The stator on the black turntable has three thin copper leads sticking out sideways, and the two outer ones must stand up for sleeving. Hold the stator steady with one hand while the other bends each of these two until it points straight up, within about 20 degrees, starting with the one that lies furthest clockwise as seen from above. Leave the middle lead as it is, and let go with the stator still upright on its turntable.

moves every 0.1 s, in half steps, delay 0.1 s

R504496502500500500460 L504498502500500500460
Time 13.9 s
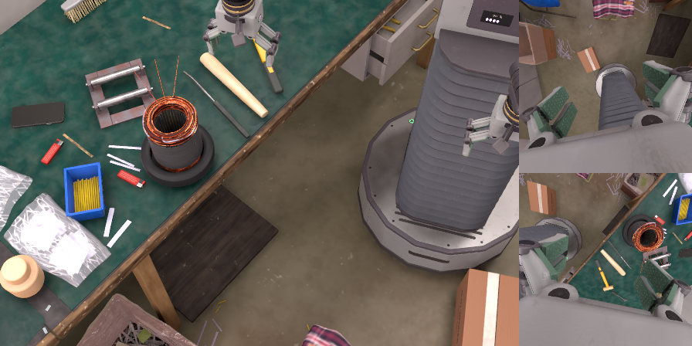C561 R483785482501600500405501530112e509743578 L607793419501600499405501530112e706752431

R502504508500506500460 L498502508502500504460
R497518516500512500460 L487510517504502508460
R493534524500522500460 L475520531507504514460
R489548534500532500460 L462528544509504518460
R486556537500538500471 L456534550511504523471
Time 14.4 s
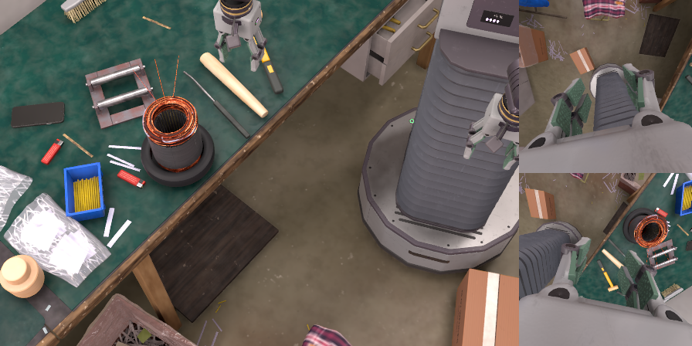C561 R481793487501600500411501545046e510746583 L601797425491600504406491532052e706756429

R486558539500538502500e513496525 L454536550513506523500
R486556539500538502500e515492521 L456534550513506523500
R486556537500538502500e513492517 L456534550513504525500
R486558535500538500500e512494511 L456534550513504525500
R486558535500538500500 L454534550513506525500
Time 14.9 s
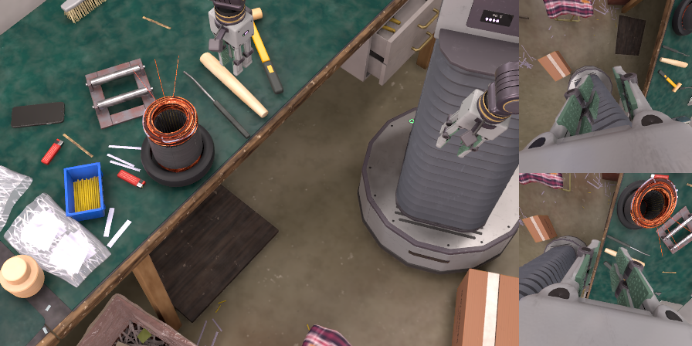C561 R477808495501600500430500571030e513745589 L589807437473595515411470533037e705764427

R486558537500538500500 L454534550513506525500
R486560537500538502500 L454532550513504525500e486538493
R486560535500538502500 L456532550513504525500
R489558534500538500500 L456532550513506525500
R489560534500538500500 L456532548513506523500
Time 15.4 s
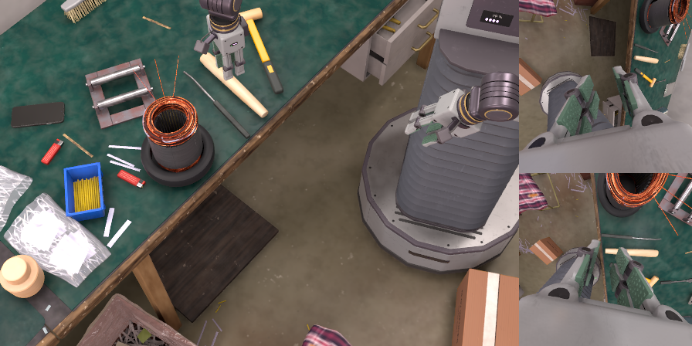C561 R472827505501600500463501593030e517743592 L575817451453584528423446533037e702778424

R489562534500538500500 L454532550511504523500
R489562534500538500500 L454532550511504525500
R489560532500538502500 L454532550513504525500
R489560530500538502500 L454532550513506525500
R491562530500538500500e487502481 L454532548511506525500
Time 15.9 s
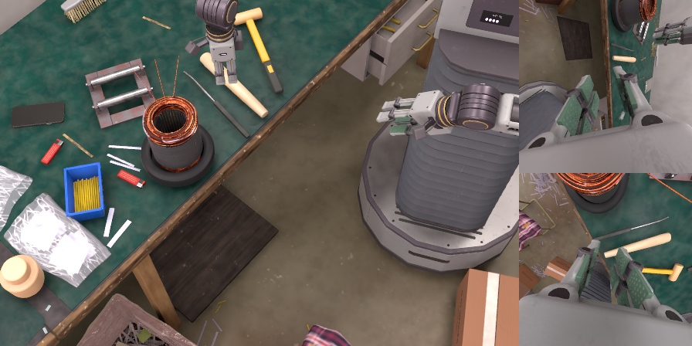C561 R468844513501600500498500600030e516743591 L561827464439568539438427529037e696792424

R491564530500538500500e483506479 L454532548513504525500
R491562528500538502500 L454532548513504523500
R491562526500538502500 L454530550511504523500
R491564526500538502500 L452530550511504525500
R493566524500538500500 L452530548511504525500
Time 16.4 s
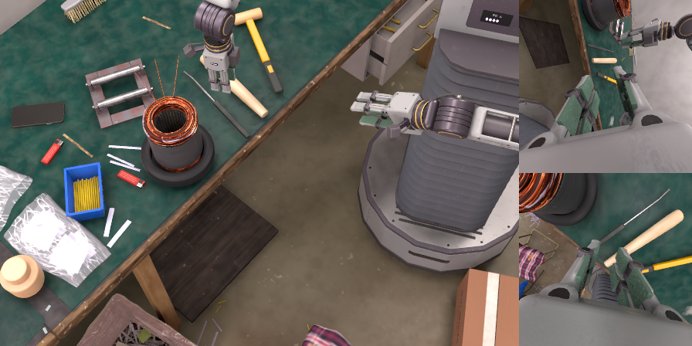C561 R465861519500600500530500595030e513744587 L549835476429552548454415524037e690806427

R495566522500538500500 L452528548513504525500
R493564520500538502500 L452526548513504525500
R495566518500538502500 L452528550511504525500
R497568516500538502500 L450524548511504523500
R499568514500538500500 L450522548511504523500
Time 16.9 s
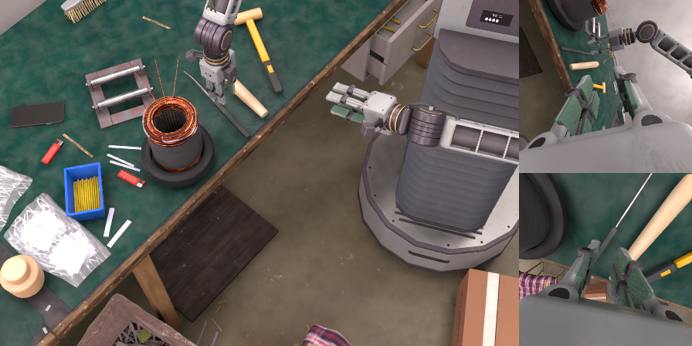C561 R462880524500600500562499579030e507751583 L535843489423529556475404515037e680828438

R500558508498534500500 L456518542511504521500
R500544504498526502500 L466512535507502516500
R502524502500516502500 L481504519504500510500
L494498508502500504500
R504496500
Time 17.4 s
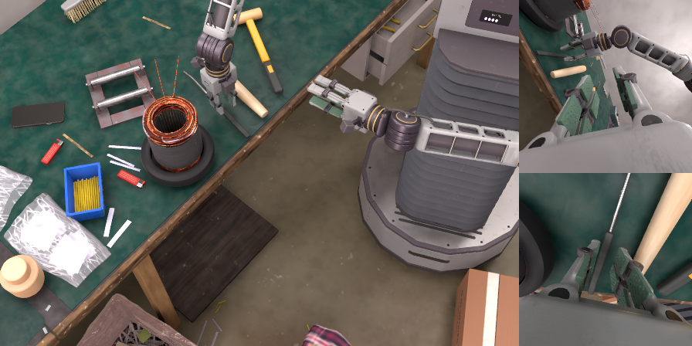C561 R462893526501600500579500561030e502759579 L525848497422514560489401509037e671844453

hold
hold
hold
hold
R502492502 L504494502
hold
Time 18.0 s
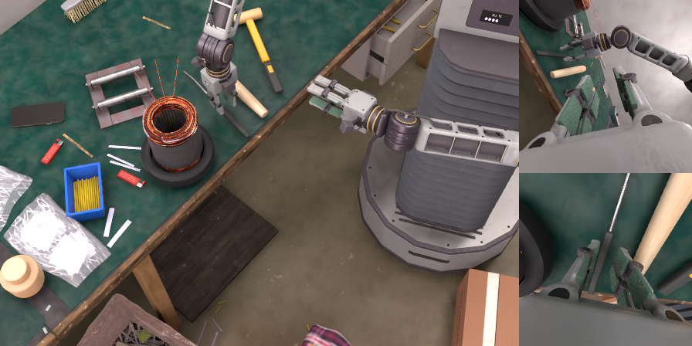C561 R462893526500600500579500562030e502759579 L525848497422514561488401509037e671844454

R504494502
L504496502
hold
hold
R502502500
R500506500
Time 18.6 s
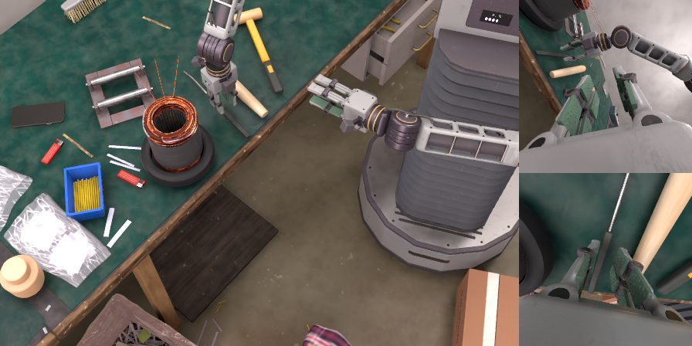C561 R462892526500600500579500562030e503759579 L525847497422514560488401509037e671844453

R500508500
R500506500
R500506498
R500508498
R502508500
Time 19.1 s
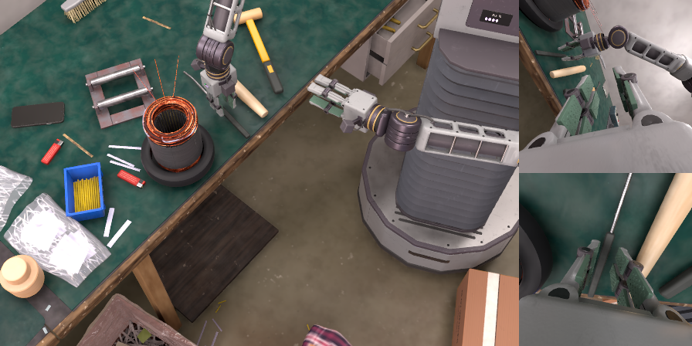C561 R461895525500600500579500562030e502761579 L525847497422514560488401509037e671844453

R502506502
R502506502
R502508500
R502508500
R502506500
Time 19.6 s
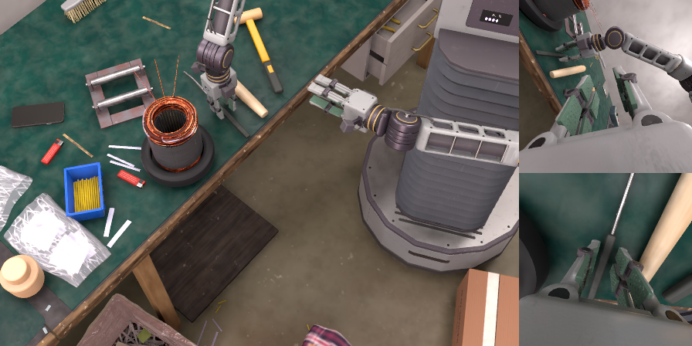C561 R461898525500600500579500562030e501764578 L525847497422514560489401509037e671844453

R502506502
R502506502
hold
R504498500
R504496500500500502470
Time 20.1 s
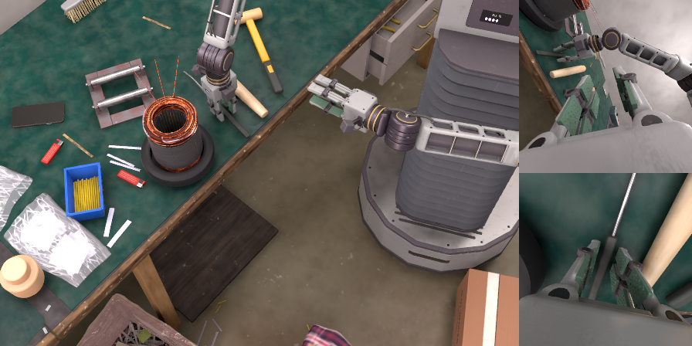C561 R461901525500600500579500562030e500765578 L525847497422514560488401509037e671844453

hold
R502496502500500500500
R502496502
hold
hold
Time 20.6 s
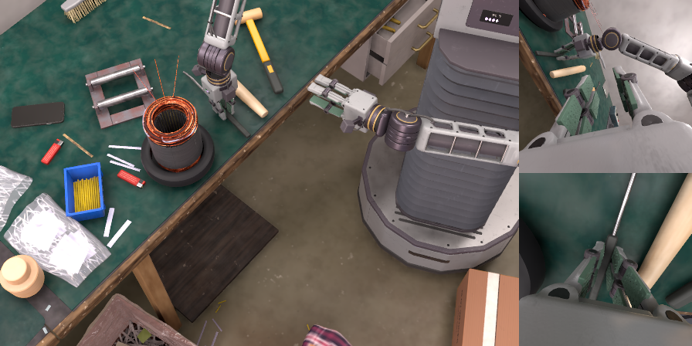C561 R461901525500600500579500562015e500765578 L525847497422514560488401509037e671844453

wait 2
R504482500
R506462500498496498500
R514432501496492498500
R526412501496490496500
R538402502496490496500
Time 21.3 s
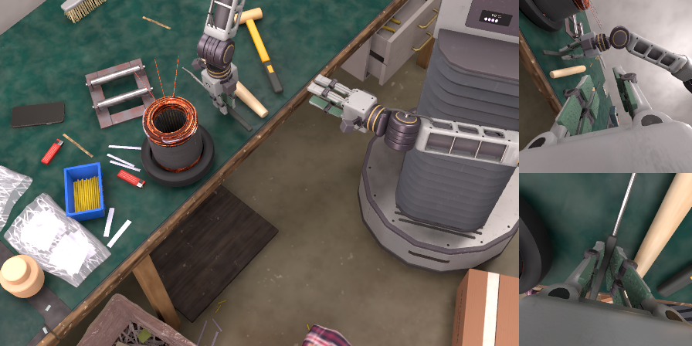C561 R463891525501600498576500565015e502759579 L525847497422514561488401509037e671844453

R546406502496488494500
R552412500496488494500
R556416498494488494500
R562416499494490494500
R568418501496490494500
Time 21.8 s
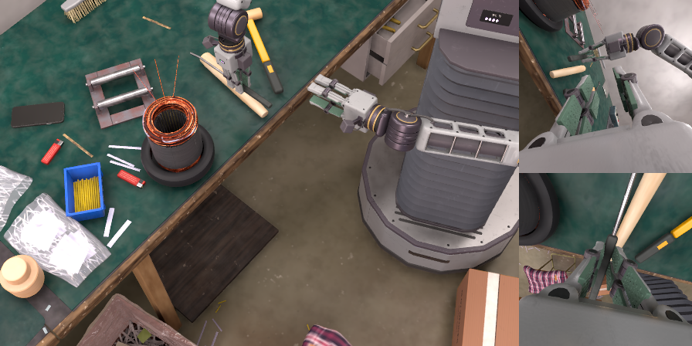C561 R476868525506600494569500572015e514742587 L525847497422514561489401508037e671844453

R572422501496488494500
R572428499494488494500
R560442501496490496500
R544458500498494496500
R524478499
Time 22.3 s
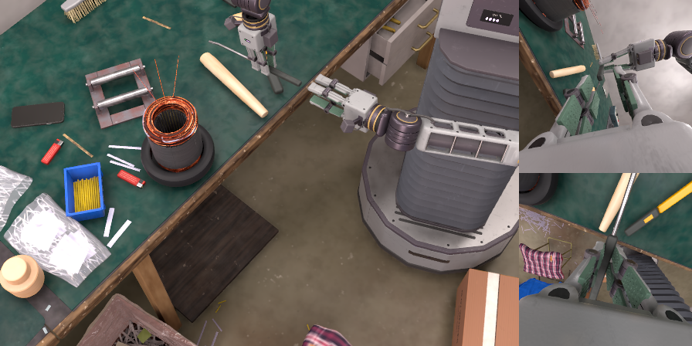C561 R493851525510599492562500579015e530731597 L526847497422514561489401509037e671844453

hold
hold
hold
L489502512
L473506521
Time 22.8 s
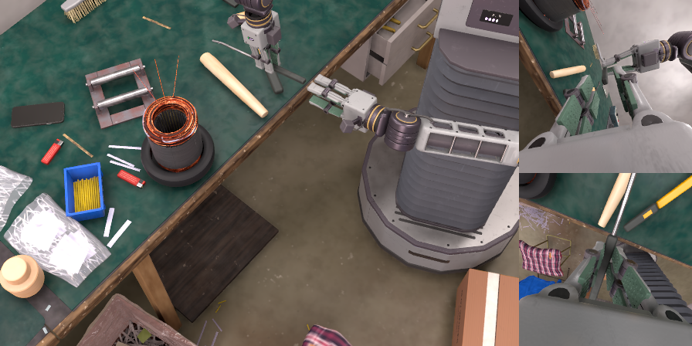C561 R494849525511599492562500579015e531731598 L525847497422514560488401509037e671844453

L461508528e455496524
L459508530e453494526
R502496502 L461508530e455496530
L465504528e459496530
L475502523e467494525
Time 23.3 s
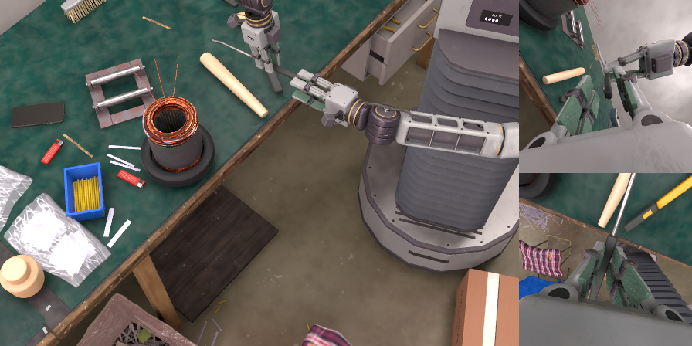C561 R494849525511599492562500579015e532731598 L514850505422514561489401508037e661843460

L483500517e475494517
L494498510
hold
L502496500
L502498500500500500464
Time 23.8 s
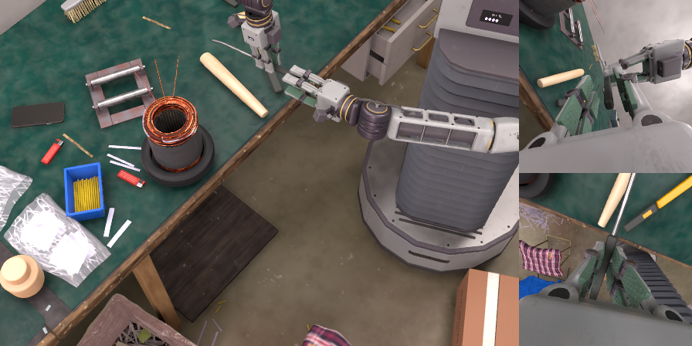C561 R495849525511599492562500579015e532731598 L510851508422514561489401509037e656843463

hold
hold
hold
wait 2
L504496500
hold
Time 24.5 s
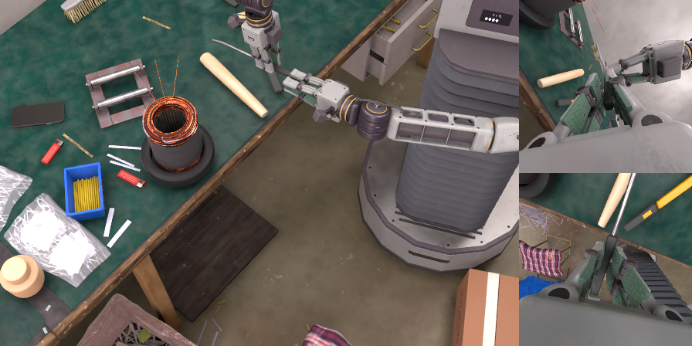C561 R495849525511599492562500579015e532731598 L510851508422514561489401508012e656843463

hold
hold
R504496502498498500540
R502496502498498500540
R502496502500500500540
R504496500500500500537
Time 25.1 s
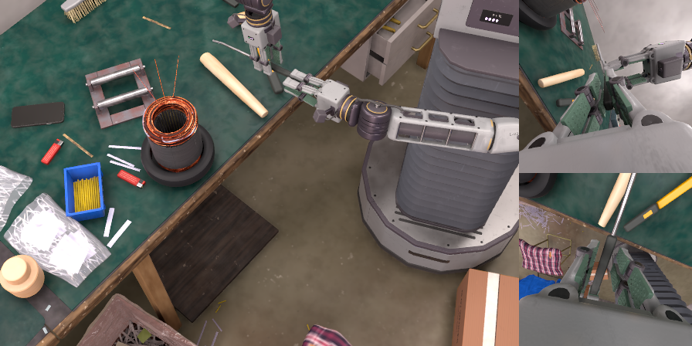C561 R494849525511599491561500579041e532731598 L510851507422515561488401509012e656842463

R504496500500500500500
hold
hold
R502494502
R502492502
R500480500500496502500e500508510
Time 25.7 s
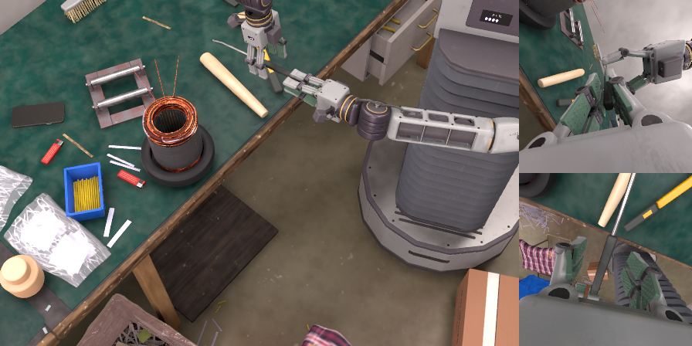C561 R494849525511599491561500579069e532731598 L510851508422514561488401509012e656842463

R492464498500492502500e501518522
R473444487502486502500e489534526
R453432472502482504500e471546517
R436440455502480504500e452542492
R426458445502478504500
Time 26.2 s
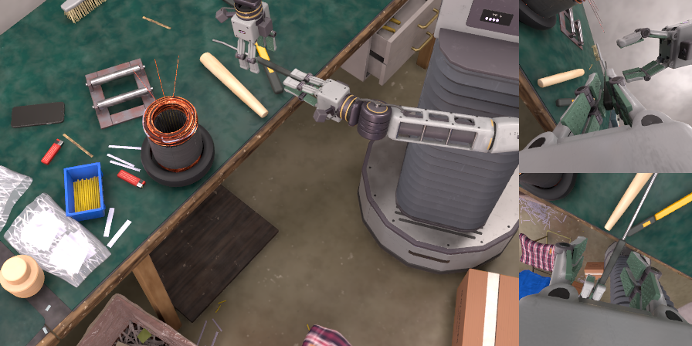C561 R487837521510599493552501586069e531737603 L510851508422514561488401509012e656842463

R423478439502478504500
R421488436502478506500
R423496437502478506500
R423502437502480506500
R425510439500480506500
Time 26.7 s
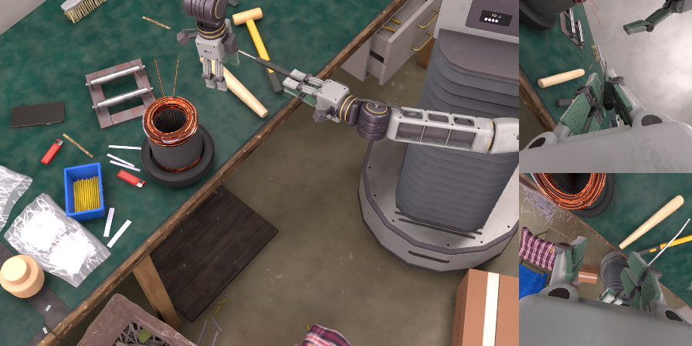C561 R465833504508600497533500594069e513748592 L510851507422514561488401509012e656842463

R427516439500480506500
R438516447502482506500
R452516458502486506500
R458514464500488506500
R463514468500488506500
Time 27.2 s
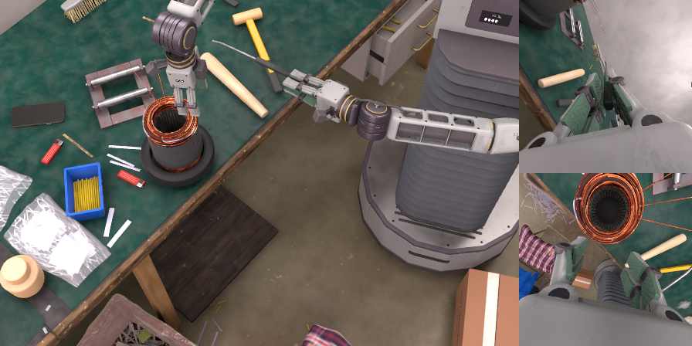C561 R447837489504600499517500599069e498772575 L510851507422514561488401509012e656842463

R469514475500490504500
R473514479500492504500
R475514481500492504500
R477514481500492504500
R477514479502492504500
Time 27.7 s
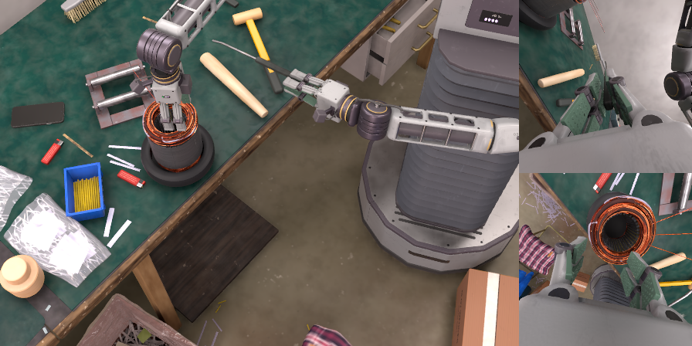C561 R439841483503600499509501600069e495792568 L510851508422515561488401509012e656842463

R475518475502490504500
R477520475502490504500
R487512485
hold
hold
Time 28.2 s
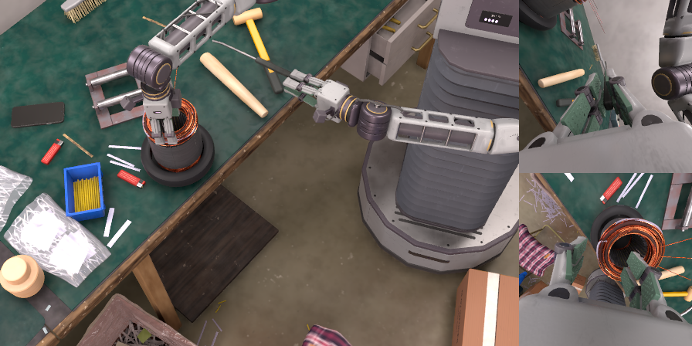C561 R433846477501600500503500600069e495804555 L510851507422514561488401508012e656842463

hold
R504496502
hold
hold
R506496502
hold
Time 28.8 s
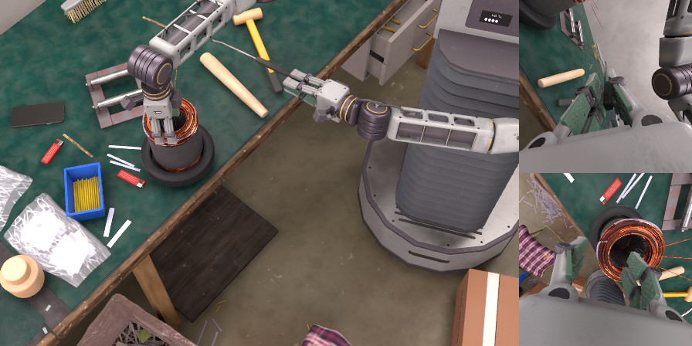C561 R433846477500600500503500600069e495804556 L510851507422514561488401509012e656842463

L504496502
hold
R502500502
R496516504
R492532506
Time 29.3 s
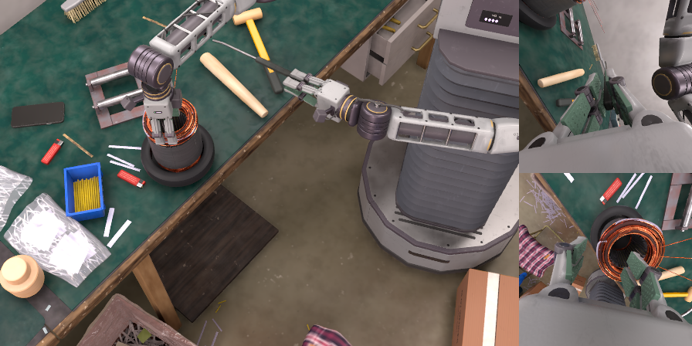C561 R433846477500600500503500600069e495804556 L510851508422514561488401509012e656842463

R496548506
R502556504
R506554502
R506550502500500502500e502510496
R504538502e504510496
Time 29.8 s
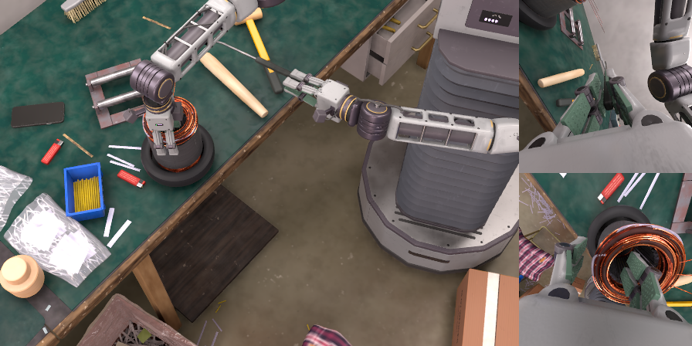C561 R432861478501600500503500600069e496808556 L510851508422514561488401509012e656842463

R502522504498500502460
R504510502498500500460
R504504502500500500461
hold
hold
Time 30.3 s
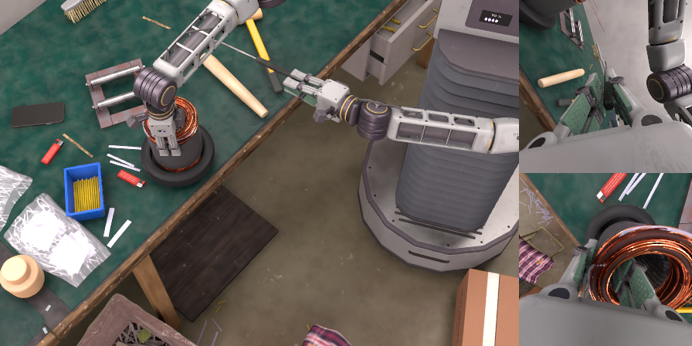C561 R432866478500600501503499600037e496809556 L510851508422514561488401509012e656842463

hold
hold
R502496502498506500500 L516496493
R498496502498514500500 L533496481
R494496502498526502500 L548494466
R492496504496534502500 L556492454
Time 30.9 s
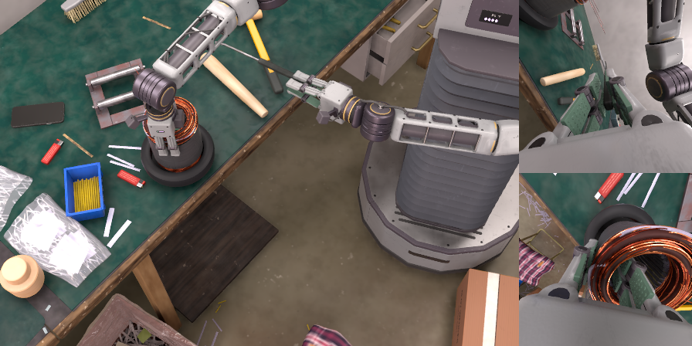C561 R431866478500600501508499600036e496809555 L513851506422515560488401509012e659843461

R490496504496536502500 L558490449498500500500
R492496506496536502490 L556486446
R492496506496538502500 L553484442
R492496508496538502500 L547484438500502500500
R492496508496538502500 L541482436
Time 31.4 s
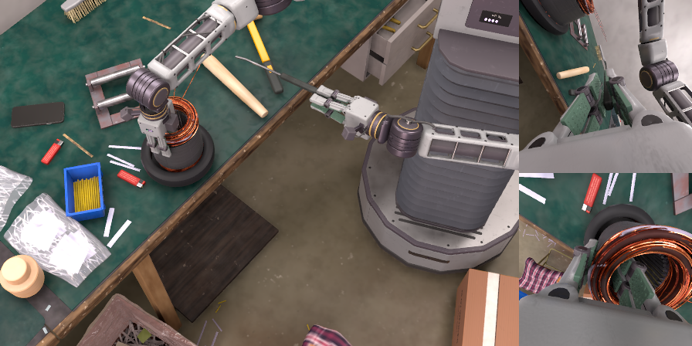C561 R427866479501600501543498590036e497811552 L529849490422516560487401510012e676843450

R494496510496538504500 L537480434
R494496510496538504500 L531482431500500500500
R493496512496538504500 L525482427
R495496512496536504500 L517480427
R495496512496536504500 L511482426498500500500
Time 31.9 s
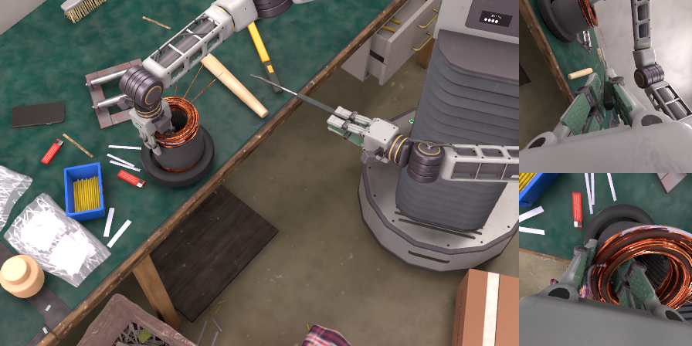C561 R424866480501600501570498572036e497812550 L536845473422516560487401510012e682842447

R497496514498538504500 L503482426
R497496514498538504500 L495484428e474474489
R499496514498536504500 L487486429500498500500
R501496512498532506500 L485490437
R504496510498526506500 L484492451
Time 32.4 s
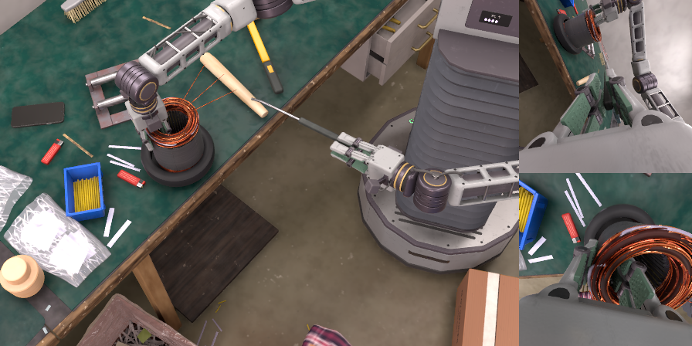C561 R422866483502600501590498543036e497812551 L535842453422517560486402511012e679836443

R504496508498518506500 L487494467
L495496486
R506496502498502506500 L502494498498500500500
hold
hold
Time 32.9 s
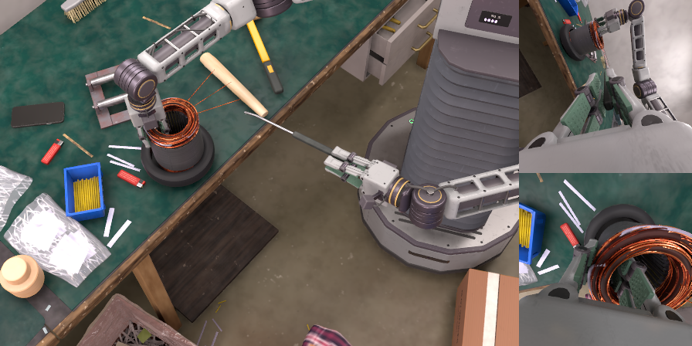C561 R421866485502600501595498531036e497812551 L532841445422518560486402511012e673833443

hold
hold
L506496502
hold
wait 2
L491514518502500502500
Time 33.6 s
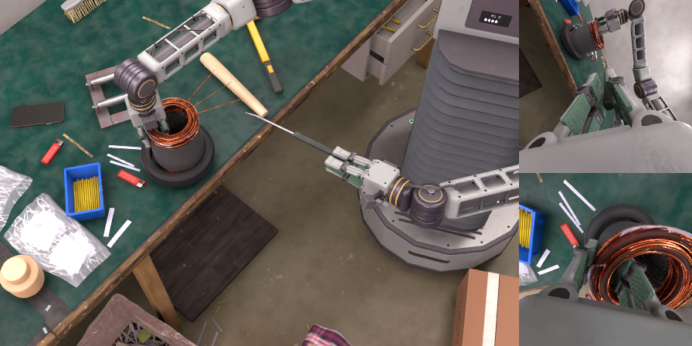C561 R421866485502600501595498530036e497812551 L532842445422518560486402512012e674833443

L474534535504498502500
L454536550504498504500
L444524554502498504500
L446514550502498502500
L458508538502496502500e448508544
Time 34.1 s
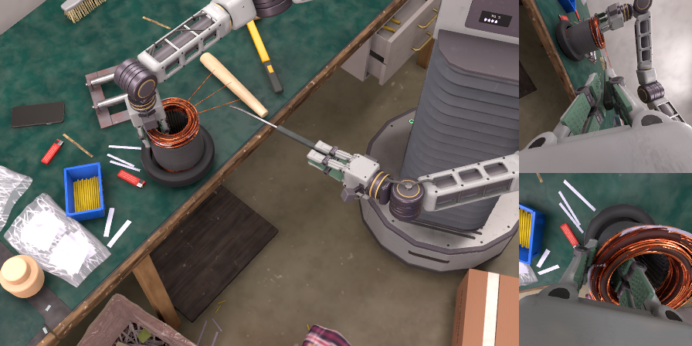C561 R421866485502600501595498530036e497812551 L521849455421515560488401509012e665836450

L481490525e473512531
Re500496502 L499472516500494502500e496506508
L504456510500492500500e506496492
L499448512502492502500
L493450516502492502500
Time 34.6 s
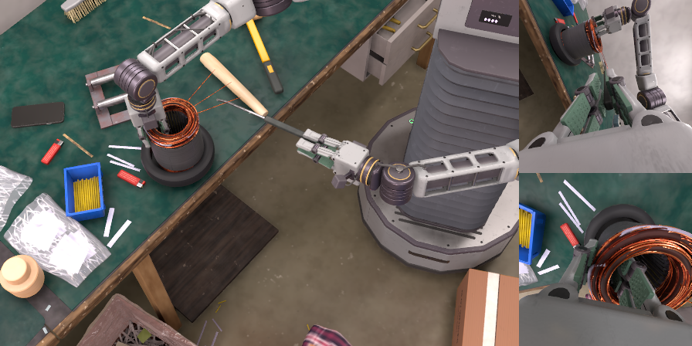C561 R421866485502600501595498530036e497811552 L516844460418515556488401508012e662838454

L487454513502492502500
L481456513502492502500
L477460511502492504500
L474466509500490504500
L470472509500490502500
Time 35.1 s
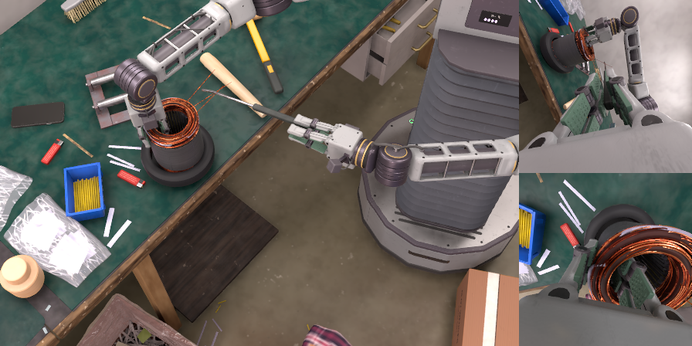C561 R421866485502600501595498530036e497811552 L511834463414513550489401506012e660835452

L468478509502490502500
L468484507502490502500
L474490505500492502500
L482494503500494500500
L494496502
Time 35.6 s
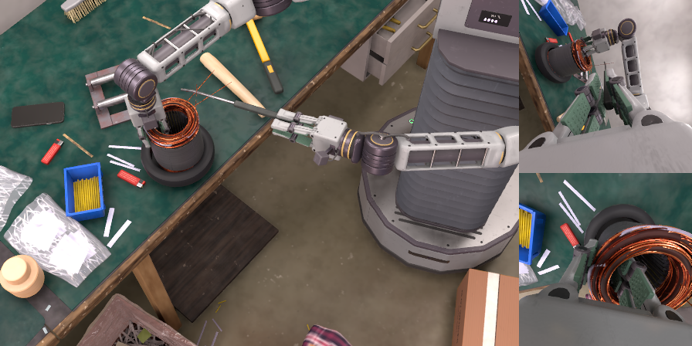C561 R421866485502600501595498530036e497811552 L501831464411512544489401505012e654832455

L502496502
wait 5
L504492500
hold
hold
L506496502
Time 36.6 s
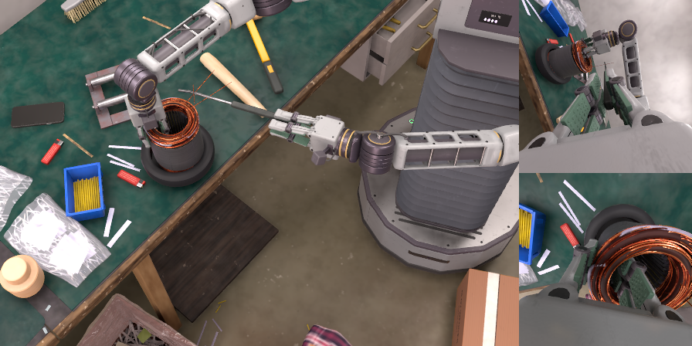C561 R421866485502600501595498530036e497811552 L501831464411512543489401505012e653831455

L508496504
L519496521498496500500
L534494540498494498500
L550498554498494496500
L557500563498494496500
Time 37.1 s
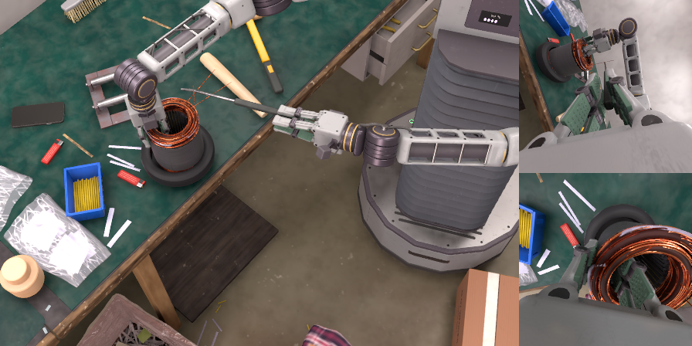C561 R421866485502600501595498530036e497811552 L505831469409514539487401505012e660831449

L550502556
L538504544500498498500
L532504535500498496500e513478481
L532504535500498496500e512496491
L532504537500498498500e514532511
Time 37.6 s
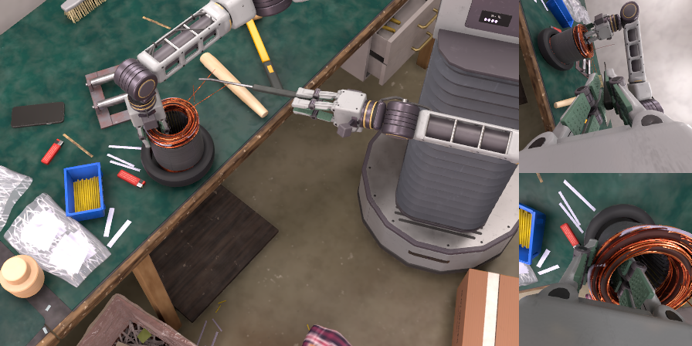C561 R421866485502600501595498530036e497811552 L515833481408517535484402506012e668824441

L534508540500496498500e517556525
L536510540500494498500
L536514542498494498500
L534524548498494498500
L526534553498492498500
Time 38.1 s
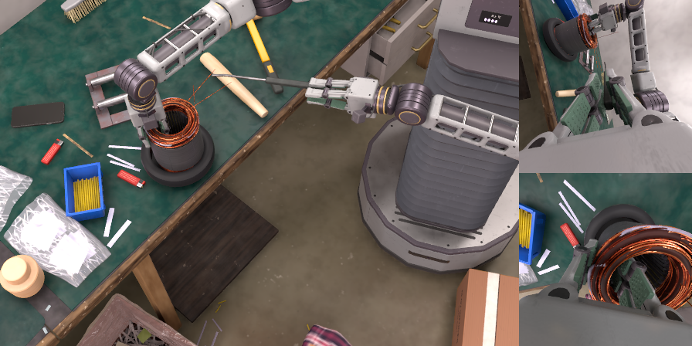C561 R421866485502600501595498530036e497811552 L523836490407520531481402506012e674839447

L500538552498492496500
L472532545498492496500
L452520536498492496500
L447506528498492496500
L455498518498494496500
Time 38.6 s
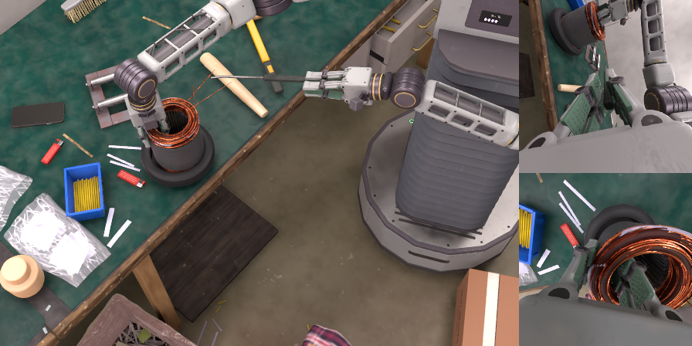C561 R421866485502600501595498530036e497811551 L517846502406525523476403506012e666852466

L469492513498496498500
L488482505
L498468502500498502500
L500454498502498504500
L496448494
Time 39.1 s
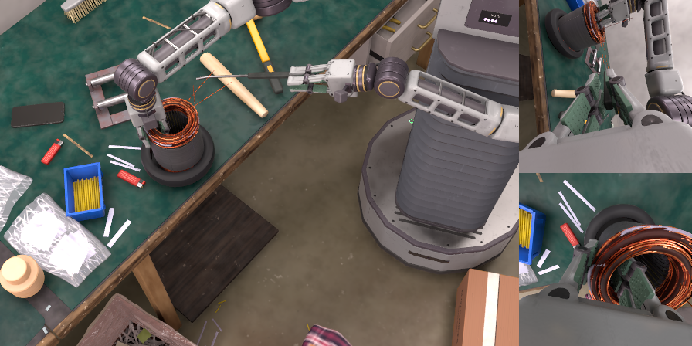C561 R421866485502600501595498530036e497811552 L511843504406527520474404506012e661851469

L491448486500500506500e477464475
L487452481500500506500e476454465
L485458477502498506500e475458471
L481462473e477468485
L477468469500498504500
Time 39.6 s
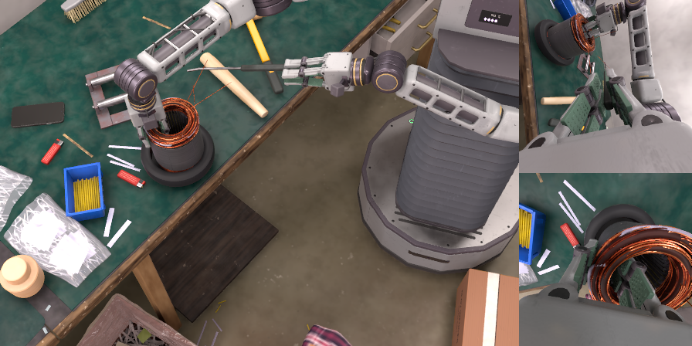C561 R421866485502600501595498530036e497811552 L507831499405523519477403505012e656842462

L476474465500496504500
L476484463502496506500
L478490465
L481494469500498504500
L487496477
